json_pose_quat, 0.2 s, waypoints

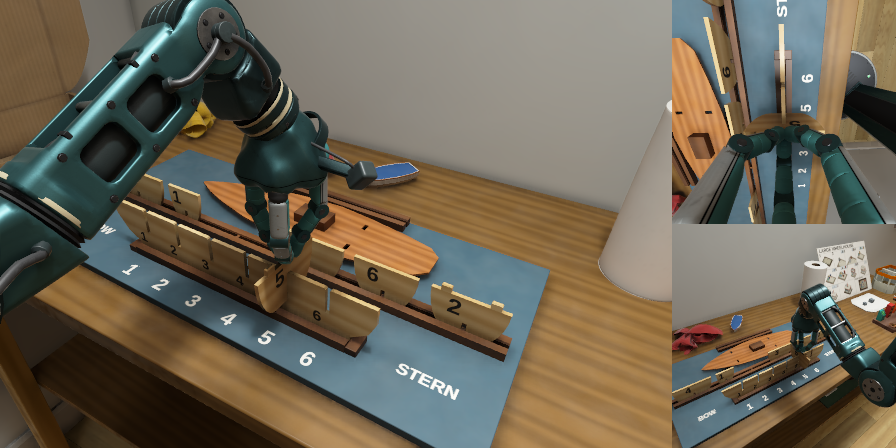R 383 208 125, 1 0 -100, -99 -17 -1, 0, tips 0 -7 153, 7 4 153, -7 4 153. Camera 290 -215 452, 28 78 -56, 95 -32 3
{"arm": {"position": [0.383, 0.208, 0.125], "rotation": [0.003, -0.764, 0.646, -0.001], "gripper": 0.000, "thumb": [0.000, -0.007, 0.153], "index": [0.007, 0.004, 0.153], "middle": [-0.007, 0.004, 0.153]}}

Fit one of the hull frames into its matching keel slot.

{"arm": {"position": [0.383, 0.208, 0.119], "rotation": [0.003, -0.771, 0.637, -0.001], "thumb": [0.000, -0.001, 0.151], "index": [0.002, 0.001, 0.150], "middle": [-0.001, 0.000, 0.150]}}
